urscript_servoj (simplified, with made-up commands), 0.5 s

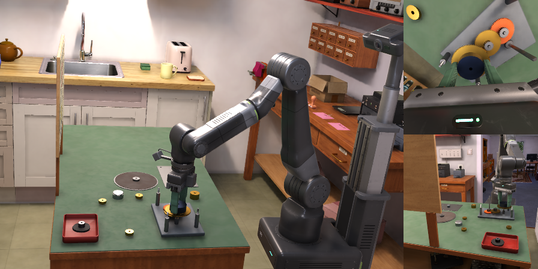R joints -20 28 89 0 62 50, 512 99 79, 0 0 -100, -50 -87 0, 52. Torso joints 410. Base. Camera 733 1509 798, -18 -93 -32, -98 15 10
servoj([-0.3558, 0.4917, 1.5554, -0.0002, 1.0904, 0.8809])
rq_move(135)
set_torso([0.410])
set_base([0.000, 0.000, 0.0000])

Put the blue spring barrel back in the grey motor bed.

servoj([-0.3549, 0.5080, 1.5693, -0.0004, 1.0601, 0.8801])
rq_move(169)
